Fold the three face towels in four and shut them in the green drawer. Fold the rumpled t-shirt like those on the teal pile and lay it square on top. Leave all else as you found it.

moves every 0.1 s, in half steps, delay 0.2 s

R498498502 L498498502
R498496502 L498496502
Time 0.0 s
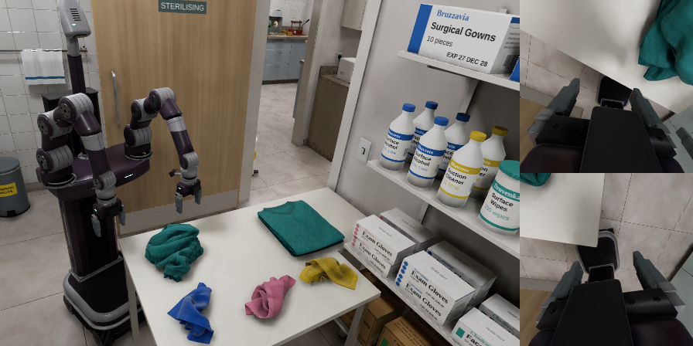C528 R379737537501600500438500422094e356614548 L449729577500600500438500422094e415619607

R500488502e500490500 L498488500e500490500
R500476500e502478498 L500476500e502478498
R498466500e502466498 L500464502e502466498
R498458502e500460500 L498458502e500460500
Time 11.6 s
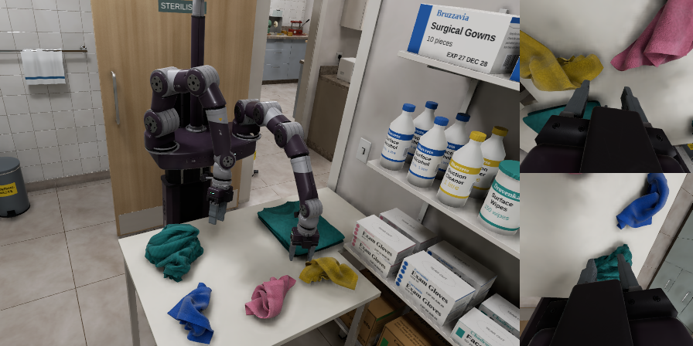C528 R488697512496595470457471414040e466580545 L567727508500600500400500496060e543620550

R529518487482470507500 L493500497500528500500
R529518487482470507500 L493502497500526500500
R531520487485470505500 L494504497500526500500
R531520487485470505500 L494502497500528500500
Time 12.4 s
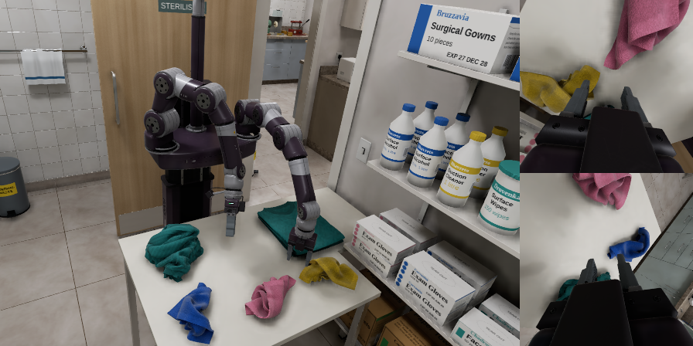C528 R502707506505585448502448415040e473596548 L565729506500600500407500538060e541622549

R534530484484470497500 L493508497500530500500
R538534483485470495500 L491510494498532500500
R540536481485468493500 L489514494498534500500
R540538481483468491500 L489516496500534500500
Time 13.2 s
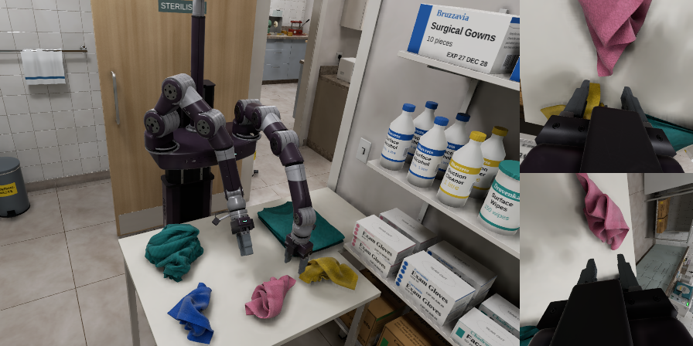C528 R520722498535570438533428439040e472621547 L562735504500600500436500577060e539629548

R512514492495488495500 L496504497498512500500
R504504499496494497500 L498500502498506500500
L498496502
hold
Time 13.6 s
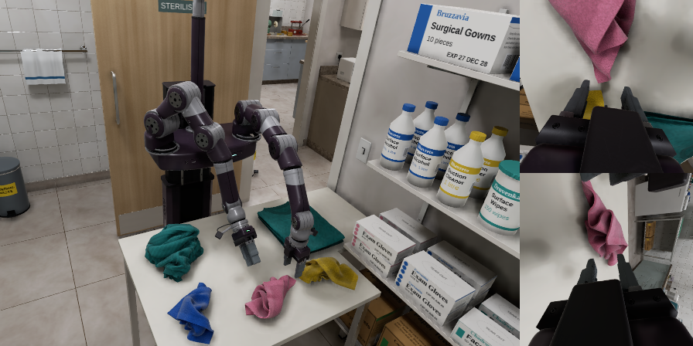C528 R525727496546564439538424448040e472627545 L561737503500600500447501585060e539631548

hold
hold
hold
R496496501
hold
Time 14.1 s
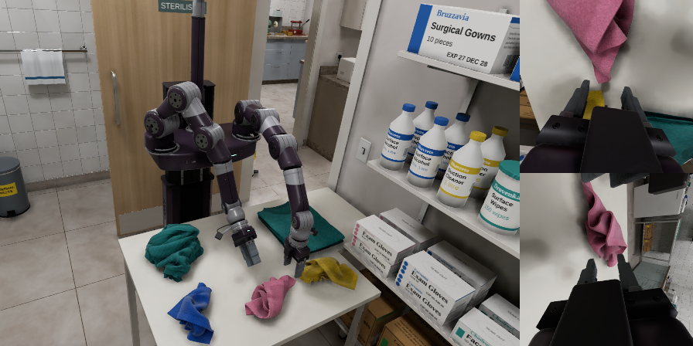C528 R525727496546564439538423449040e472627545 L561737503500600499448501585060e539631548

hold
hold
R503502496 L498500502
R505506493 L498504502
R506512489 L498508502
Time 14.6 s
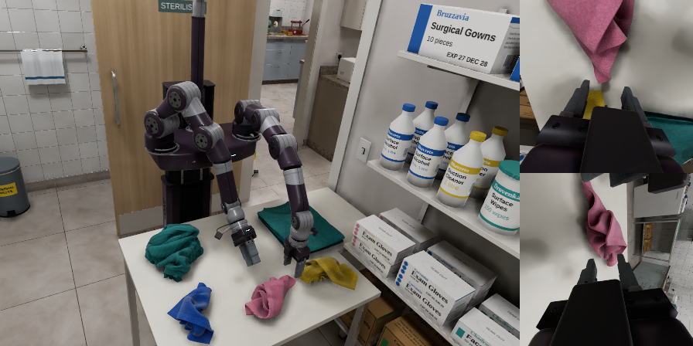C528 R525727496546564439538423449040e471627545 L561737503500600499447501585060e539631548

R507514487498500498500 L498510502502500500500
R508514487 L498510502
R508514487498500500500 L498510502
R511514486498500500500 L498510502
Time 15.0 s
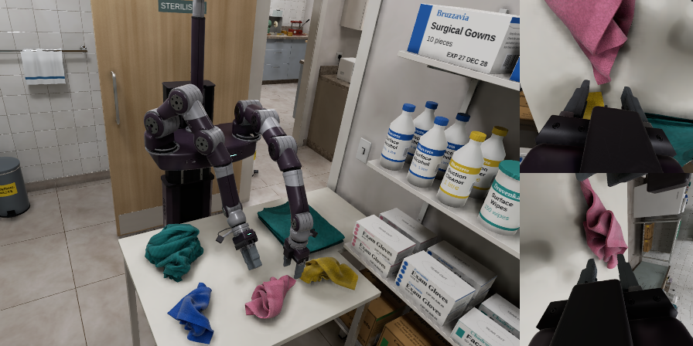C528 R526730493546564438538423449040e473632543 L561739503500600500447500585060e538634548

R511514486498500498500 L500510502
R509510485 L498510502
R509506485 L498510502
R511506486498500500500 L498508500
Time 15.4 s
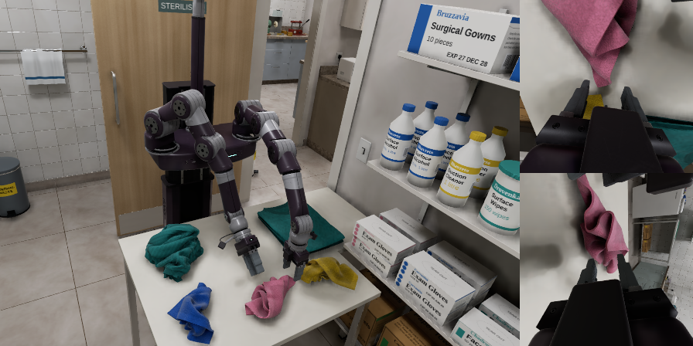C528 R529733489547562438537422450040e474636541 L561742503500600500447500585060e538637548

R511504484 L500508502
R514502482 L497508504
R513500484 L498508502
R511500484 L498508502
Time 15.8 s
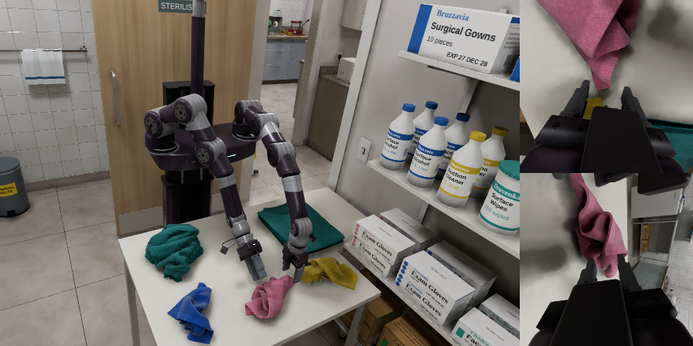C528 R532735486547562437537421451040e474639540 L561744503500600500447500585060e538639548

R512500482 L498508502
R509500485 L498506502
R506500491 L500504502
hold
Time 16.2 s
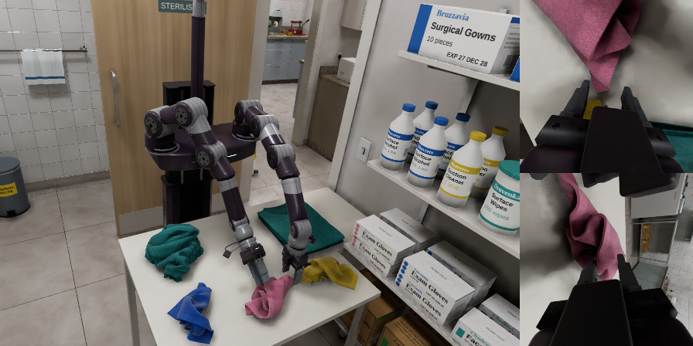C528 R535735482547562437537421451040e475641538 L561746503500600500447500585060e538642548

hold
L498496502
hold
hold
hold
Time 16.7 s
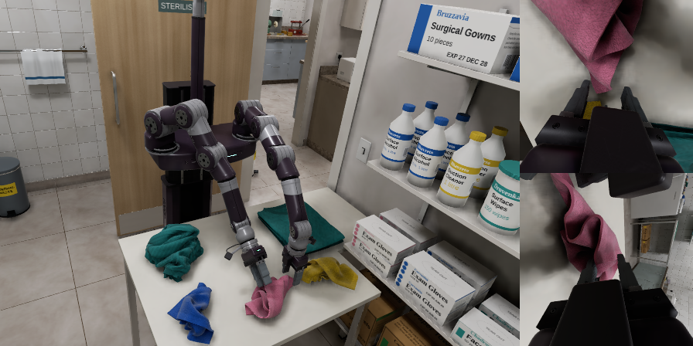C528 R536736481547562437537421451040e476642537 L561747503500600500447500585060e538642549

L498500502
L498504502
L498506502
L498508502
L498508502
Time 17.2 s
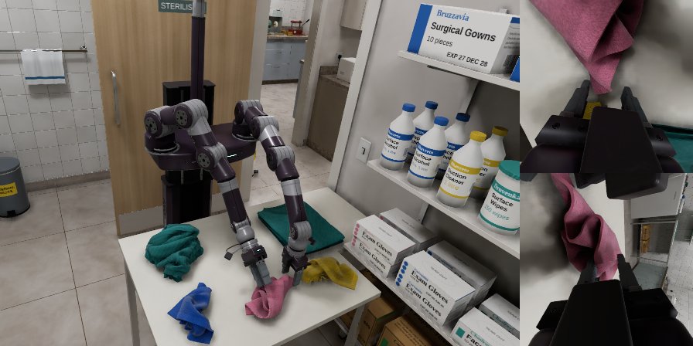C528 R536736481547562437537421451040e476642537 L561748503500600500447500585060e538644549

L500508502
L500506502
L497508504
L498498502
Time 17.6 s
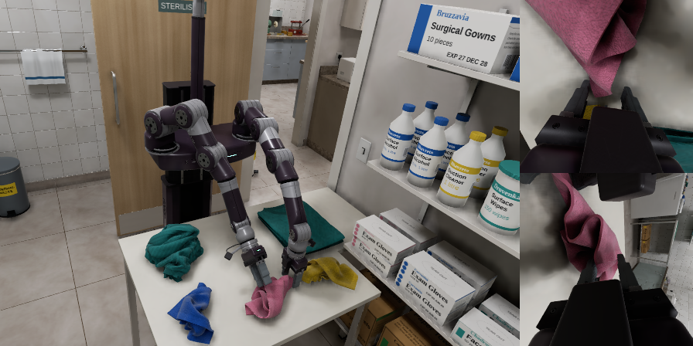C528 R536736481547562437537421451040e476642537 L561750502500600500448500585060e538646549

hold
hold
hold
hold
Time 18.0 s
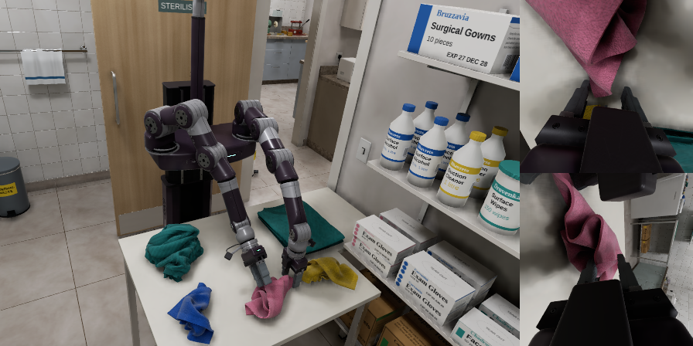C528 R536736481547562437537421451040e476642537 L561750502500600500447500585060e538646549

hold
R498498502500500500460 L497498504500500500460
L497498504500500500460
L497498504500500500460
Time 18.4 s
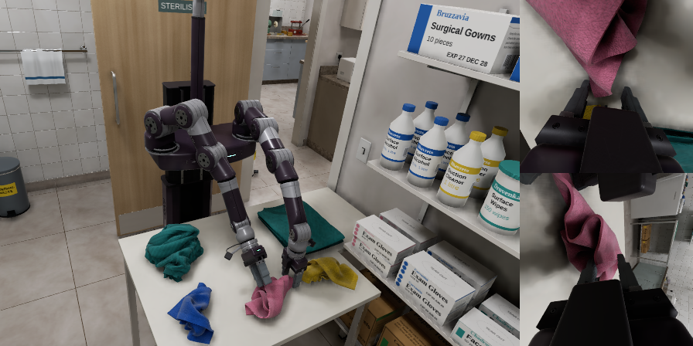C528 R536736481547562437537421451034e476642537 L561750502500600500447500585042e538646549

L499498504500500500490
L499498504500500500493
L497498504500500500495
hold
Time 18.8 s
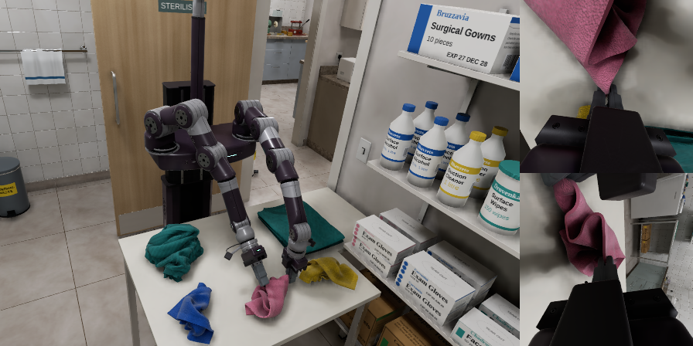C528 R536736481547562437537422450002e476642537 L561750503500600500447500585007e538646549

hold
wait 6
R494486501502500500500 L500480502
R487474504502502502500 L501460504498500498500
R483462505504502503500 L501438506495500495500
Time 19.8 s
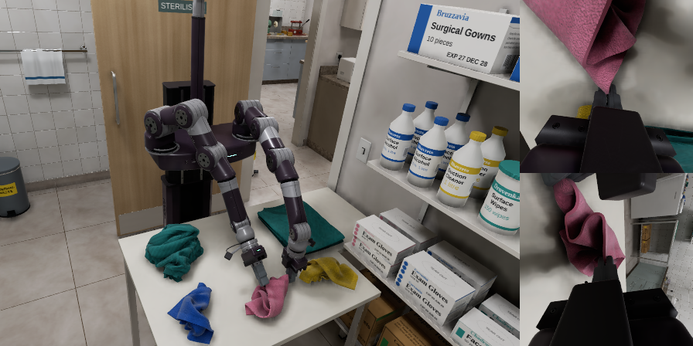C528 R535735481547562437537422450002e475641537 L561749503500600500448500585007e538644549

R478454506506504503500 L500424510493500495500
R475450505507504505500 L502416511493500497500
R475448505507504505500 L502418513494500497500
R475444505507504505500 L502420513493500495500
